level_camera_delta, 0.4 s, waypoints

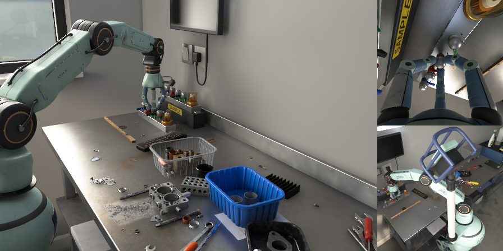R -142 425 1419, 1 100 1, -84 1 -54, 21, tips 0 -18 146, 16 9 147, -16 10 147. Base. Camera 488, 0 34 94, 100 -1 0

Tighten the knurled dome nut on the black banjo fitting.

R500500500501609501483t500508496i486493492m514491493 B500500500
